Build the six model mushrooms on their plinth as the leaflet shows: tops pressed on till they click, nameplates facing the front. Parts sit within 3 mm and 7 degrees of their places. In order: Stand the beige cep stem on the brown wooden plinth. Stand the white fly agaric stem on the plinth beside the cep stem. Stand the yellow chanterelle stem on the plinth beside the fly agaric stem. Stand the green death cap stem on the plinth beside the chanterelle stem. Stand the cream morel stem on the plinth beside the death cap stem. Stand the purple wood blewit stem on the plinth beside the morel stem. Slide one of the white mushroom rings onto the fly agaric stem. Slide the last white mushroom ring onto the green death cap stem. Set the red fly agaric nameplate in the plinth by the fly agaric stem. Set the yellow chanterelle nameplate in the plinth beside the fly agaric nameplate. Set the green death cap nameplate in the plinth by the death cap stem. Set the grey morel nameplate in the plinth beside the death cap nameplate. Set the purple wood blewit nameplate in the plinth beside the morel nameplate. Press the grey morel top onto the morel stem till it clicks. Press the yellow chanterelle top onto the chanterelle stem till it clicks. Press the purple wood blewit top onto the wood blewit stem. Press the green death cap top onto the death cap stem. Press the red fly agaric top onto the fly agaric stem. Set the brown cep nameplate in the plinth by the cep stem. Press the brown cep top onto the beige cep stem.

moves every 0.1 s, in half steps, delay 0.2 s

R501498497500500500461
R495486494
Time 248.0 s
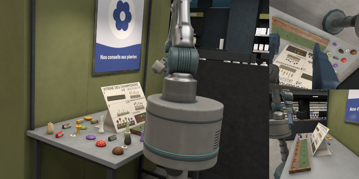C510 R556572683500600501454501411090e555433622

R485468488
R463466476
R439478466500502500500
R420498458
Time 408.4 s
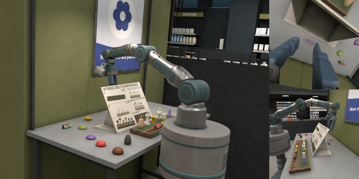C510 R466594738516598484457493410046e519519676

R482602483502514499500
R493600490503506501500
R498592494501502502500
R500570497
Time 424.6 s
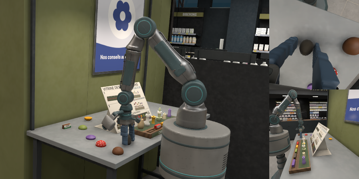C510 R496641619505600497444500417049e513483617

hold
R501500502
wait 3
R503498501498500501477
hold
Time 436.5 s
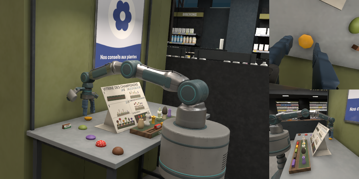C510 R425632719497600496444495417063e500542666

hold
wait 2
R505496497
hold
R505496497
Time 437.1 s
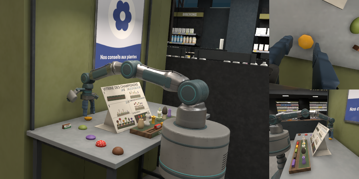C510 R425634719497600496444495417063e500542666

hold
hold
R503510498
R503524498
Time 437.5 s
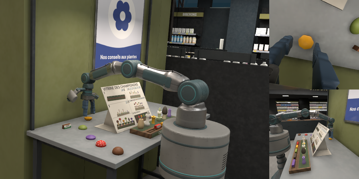C510 R425634719497600496444495417063e500541666

R502530496
R500526497
R500518497
R503514498
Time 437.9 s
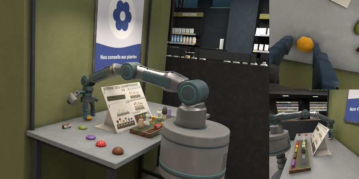C510 R425639719497600496444495417063e500544666

hold
hold
hold
hold
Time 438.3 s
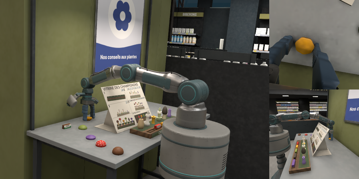C510 R425642719497600496444495417063e500547666

R502498496500502500477
hold
hold
hold
hold
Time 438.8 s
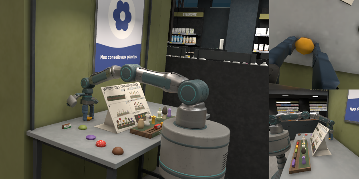C510 R425642719497600496444495418053e500547666

hold
R505470496
R505442496
R503410498
R504396495
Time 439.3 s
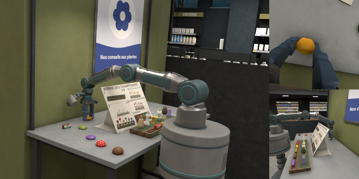C510 R425642719497600496443495418049e500546666

R505386496
R509386496
R520388500
R534390502
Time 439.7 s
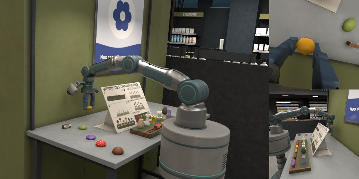C510 R425620719496600497443495418049e502533665

R550396503
R562404504
R575414504500498500500
R584422506
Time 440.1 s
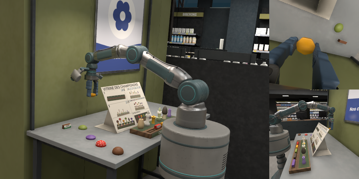C510 R431597720496600497443495418049e508517663

R592432505
R597440501
R602446498
R603450495
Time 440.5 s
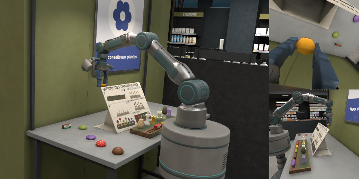C510 R448581722495600497444495417049e521498660

R606454493500500497500
R605456488
R604456484
R605456481
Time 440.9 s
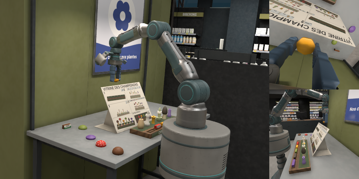C510 R470570722496600497444495417049e535483655

R602456478
R603458475
R602460471
R603462465
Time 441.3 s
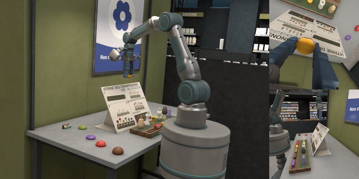C510 R489563719496600497444495417049e550471646

R604470463500500497500
R604482460
R599504456
R592526457
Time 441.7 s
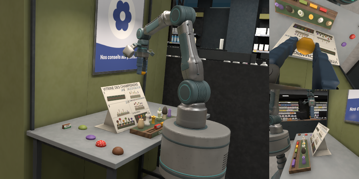C510 R514554712496600498444496417049e563463634

R573558465
R552582473
R527600483
R513606491502500499500
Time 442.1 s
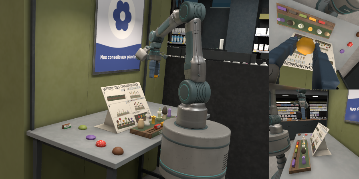C510 R533560704496600498444496417049e571460625

R505608497
R502608496
R500608497
R500608497
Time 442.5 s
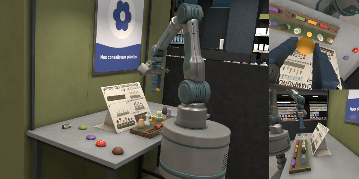C510 R537583703498600497444496417049e568462633

R500602497
R500592497
R500572497
R500550497
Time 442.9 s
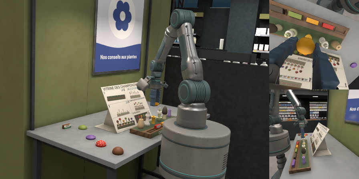C510 R537606703498600497444496417049e562469647

R502524496
R502506496
hold
hold
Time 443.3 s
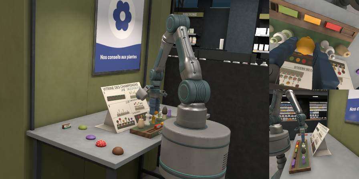C510 R537619702497600498444497417049e559474656

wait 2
R499498498
hold
R499498498
hold
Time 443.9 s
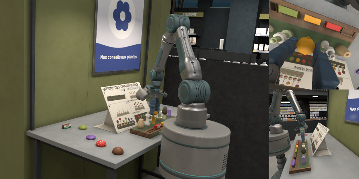C510 R536619703497600498444497417049e559474656

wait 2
R500500497
R500504497
R500508497
R500510497
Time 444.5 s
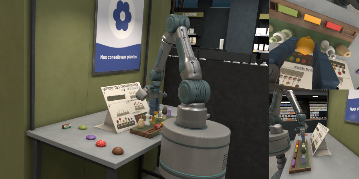C510 R536619703497600498444497417049e559474656

R500510497
R502508496
R500508497
R500510497
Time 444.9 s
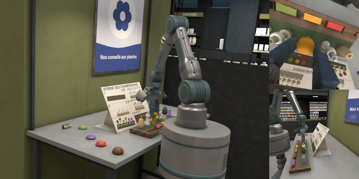C510 R536621703497600498444497417049e558475658

R500510497
hold
R500504497
R500498497
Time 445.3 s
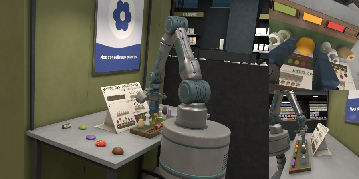C510 R536623703498600499444498417049e557476659

R499496496
hold
hold
R500496497500500500513
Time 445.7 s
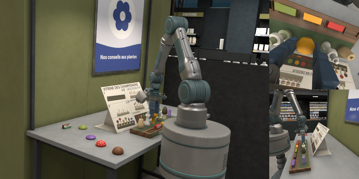C510 R536623703498600498444497417049e557476659

hold
hold
hold
hold
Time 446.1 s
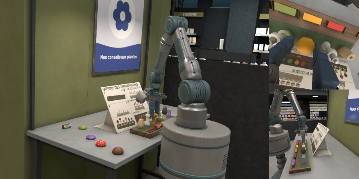C510 R536623703498600498444497417059e557476658

R500498497
hold
hold
R499484496500500500504
R499472496
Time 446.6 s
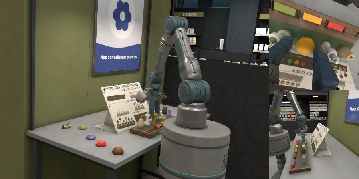C510 R536623703498600498444497417062e557476659

R499466496
R501466494
R495446493
R488428486
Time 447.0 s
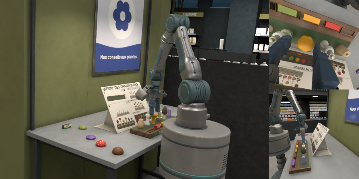C510 R536618702498600498444497417066e558474655

R469432473
R447454456498500501500
R429476445
R421492436
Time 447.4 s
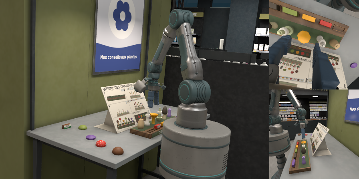C510 R531605698497600498444497417066e561468645

R417506431498500501500
R417512431
R418516433
R418518433498500504500
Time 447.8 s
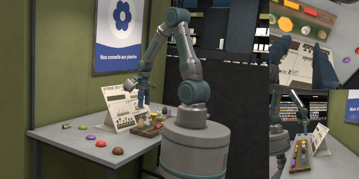C510 R514604685498600498444497417066e555467638

R417520434
R418520433497500502500
R418520433
R416520435498500504500
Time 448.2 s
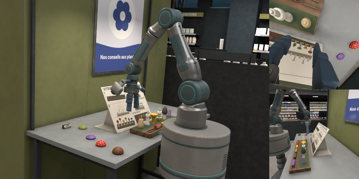C510 R496608672497600497444496417066e546469635

R418520434
R418520434
R417520434497500502500
R417520434
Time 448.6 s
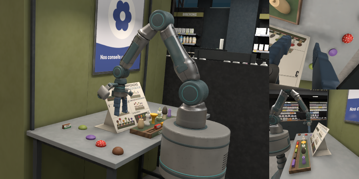C510 R479613658496600496444495417066e534473632

R417522434
R417522434498500504500
R419528438
R423536440
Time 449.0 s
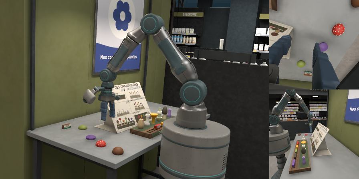C510 R461618644496600495444494417066e523478627

R433546447
R447552459
R468550477
R484542489498500504500
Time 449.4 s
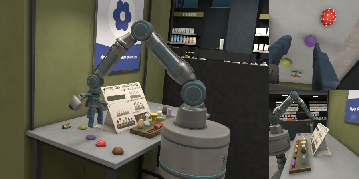C510 R446626632496600495444493417066e511487622

R496524498
hold
hold
hold
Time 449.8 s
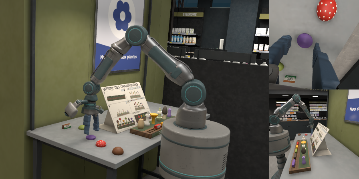C510 R442634629494600494444492417066e504494621

R503498500
hold
R504498502
hold
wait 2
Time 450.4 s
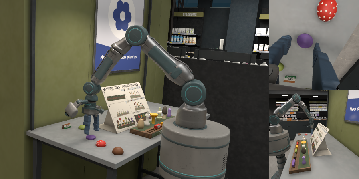C510 R442634629494600494444491417066e504494621

R503512500499500498500
R503526500
R501534502
R501530502
R504522502
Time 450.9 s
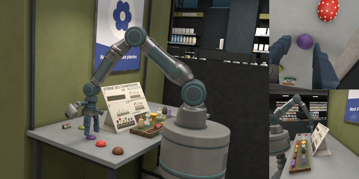C510 R442637629495600493444492417066e502496622

R506514501
R503506500
hold
hold
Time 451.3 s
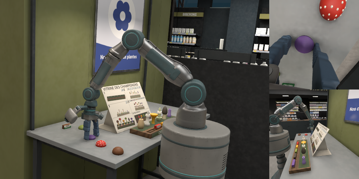C510 R442642630495600493444491418066e500499622

R503500500500500500477
hold
hold
hold
hold
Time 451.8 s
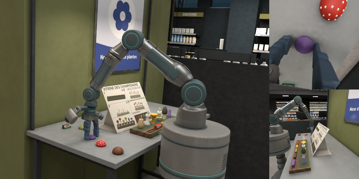C510 R442642630495600493444492418058e500499622

hold
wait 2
R503474500
R505446504
R518418514
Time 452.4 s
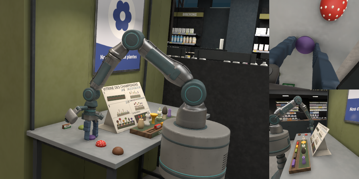C510 R443642630495600493444492418054e500499622

R532408526
R547410542
R557422555
R570438565
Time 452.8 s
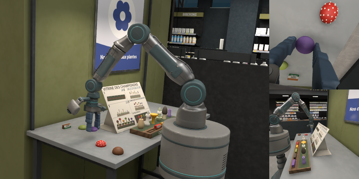C510 R446628632494600493444491418054e509489623

R576452570
R578466573
R580474575
R581482577
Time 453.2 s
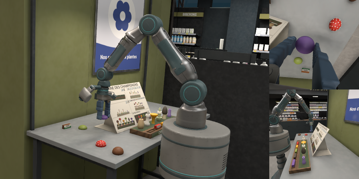C510 R459614646494600493444491418054e523478627

R584486577
R582488578
R582488578
R583488575
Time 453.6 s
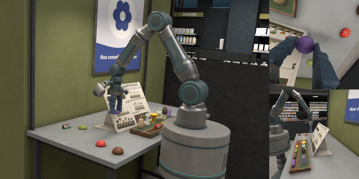C510 R474610660494600493444491418054e533474634

R583488575
R581488576502500499500
R581488576
R582488578
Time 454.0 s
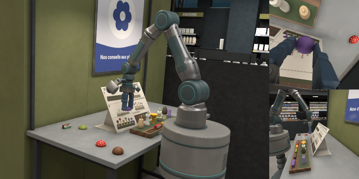C510 R491608676494600493444491418054e543471640

R584488577
R581490576
R581490576
R581488576
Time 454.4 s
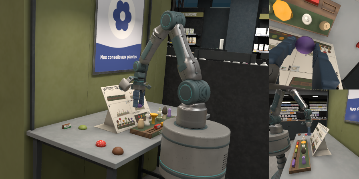C510 R510606695494600493444491418054e552471646

R581488576
R583488575
R583488575
R581490576
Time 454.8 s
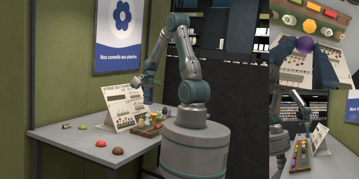C510 R525604709494600493444491418054e559472653

R581492576500500500500
R581496576
R581500576
R579512573
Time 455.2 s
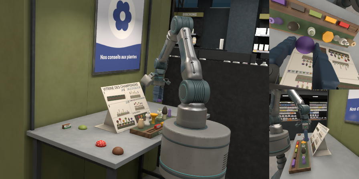C510 R543602726494600493444491418054e566476661

R577524570
R564544559
R550558545
R530556525
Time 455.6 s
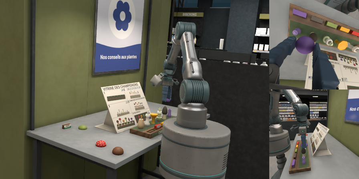C510 R562604744494599492444490418054e573483672

R514544512
R504524502
hold
hold
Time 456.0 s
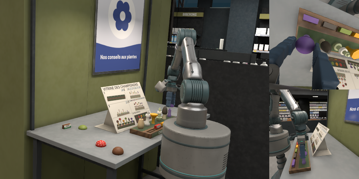C510 R569616751494600492444490418054e576491681

hold
hold
R499498496
R498498494
hold
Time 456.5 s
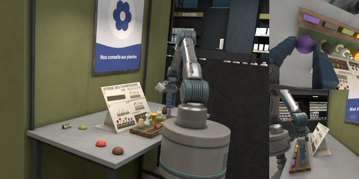C510 R569617751495600493444491418054e576492681

hold
R500496497
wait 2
R502500499500498497500
R503502500502498496500
R502506499
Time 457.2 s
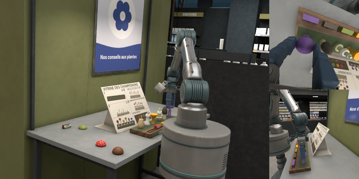C510 R569617750495600493444491418054e576492681

R502506496
R502508496
R502508499
R502510499
